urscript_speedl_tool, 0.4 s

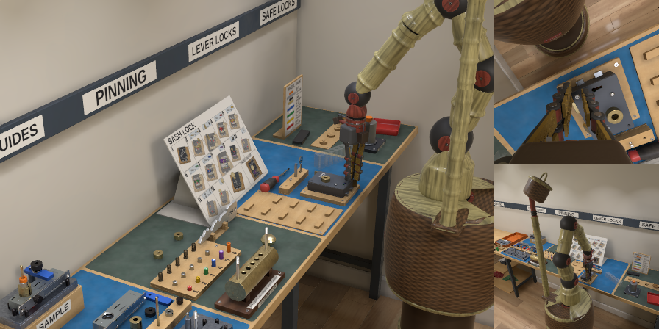R 341 1071 2175, -1 100 0, -78 -1 -63, 17. Base. Camera 1137, 0 43 90, 100 0 0

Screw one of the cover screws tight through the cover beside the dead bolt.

speedl(in_tool([-0.003, 0.001, 0.001, 0.00, 0.00, 0.00]), a=5)
rq_move(221)
set_base([0.000, 0.000, 0.000])
